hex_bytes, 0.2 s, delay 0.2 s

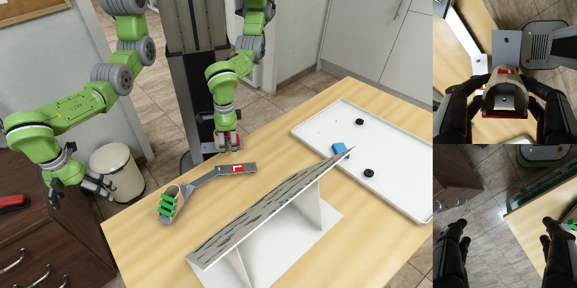R -424 589 395, 0 100 0, 99 0 11, 126, tips 18 -74 147, 18 74 147, -18 74 147, -18 -74 147. L -23 636 612, 0 100 0, -5 0 100, 40, tips 18 28 146, 18 -28 146, -18 -28 146, -18 28 146. Base. Camera 713, -7 72 69, 100 10 0

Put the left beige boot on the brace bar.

80080080080080080000080080080080080080080080080080080080076170C808800800800CCD800800800800800800800800800800800800800800800
